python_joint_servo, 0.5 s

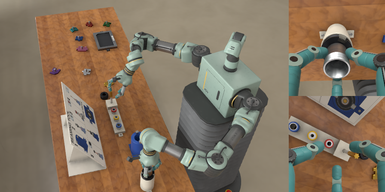R joints 80 57 -67 121 -154 119 -62, 522 -301 181, 46 -8 -89, -18 -98 0, 48, tips 0 -32 147, 28 16 147, -28 16 146. L joints 87 32 -76 83 -139 126 -67, 570 199 145, 0 0 -100, 32 -95 0, 32, tips 0 24 146, 21 -12 146, -21 -11 146. Torso joints 359. Base. Camera 1001 939 1510, -33 -62 -71, -90 44 3
right.servo_j([1.399, 0.991, -1.165, 2.110, -2.687, 2.071, -1.075])
right.gripper.move(0.048)
right.move_thumb(0.000, -0.032, 0.147)
right.move_index(0.028, 0.016, 0.147)
right.move_middle(-0.028, 0.016, 0.146)
left.servo_j([1.513, 0.566, -1.332, 1.444, -2.431, 2.203, -1.161])
left.gripper.move(0.032)
left.move_thumb(0.000, 0.024, 0.146)
left.move_index(0.021, -0.012, 0.146)
left.move_middle(-0.021, -0.011, 0.146)
torso.move(0.359)
base.move(0.000, 0.000, 0.000)

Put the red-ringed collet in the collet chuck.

right.servo_j([1.390, 0.869, -1.228, 1.719, -2.495, 2.129, -1.323])
right.move_thumb(0.000, -0.032, 0.146)
right.move_middle(-0.028, 0.016, 0.147)
left.servo_j([1.671, 0.558, -1.393, 1.406, -2.349, 2.270, -1.355])
left.gripper.move(0.017)
left.move_thumb(0.000, -0.008, 0.127)
left.move_index(-0.018, 0.010, 0.114)
left.move_middle(0.018, 0.009, 0.115)
torso.move(0.361)
